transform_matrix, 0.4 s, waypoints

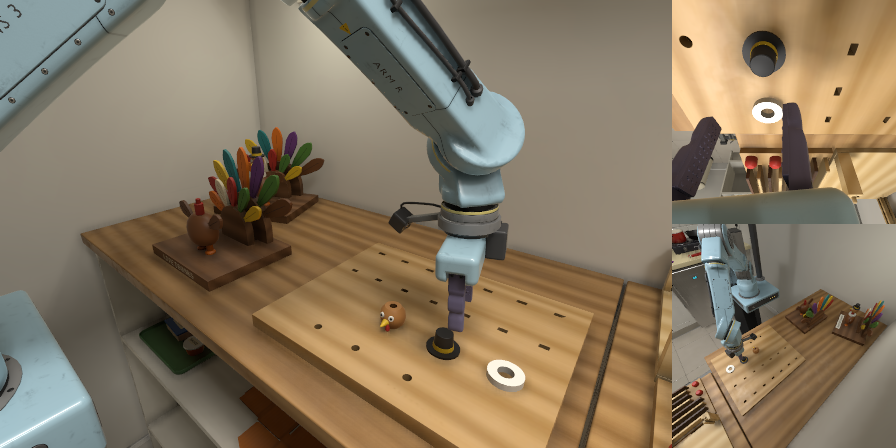R 547 -339 104, 1 -7 -100, 97 25 0, 56. Base. Camera 145 -482 363, 69 62 -38, 66 -75 -1
matrix: -0.250 0.968 0.014 0.547 0.965 0.251 -0.072 -0.339 -0.073 -0.004 -0.997 0.104; gripper: 0.056
base: 0.000 0.000 0.000

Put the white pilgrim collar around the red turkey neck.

matrix: -0.262 0.965 0.001 0.553 0.965 0.262 -0.008 -0.399 -0.008 -0.001 -1.000 0.063; gripper: 0.055
